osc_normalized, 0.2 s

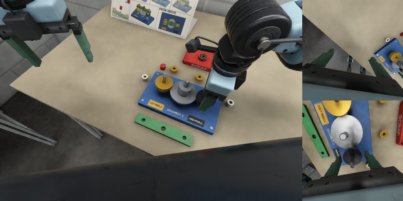R 388 -193 75, 0 0 -100, 85 -53 0, 70. L 469 164 185, 0 0 -100, 0 -100 0, 110. Camera 201 -9 408, 50 -6 -86, -13 -99 0

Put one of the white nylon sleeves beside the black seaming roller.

[0.000, -0.003, 0.225, -0.011, 0.014, 0.000, -0.26, 0.000, 0.000, 0.000, 0.000, 0.000, 0.000, -1.00]
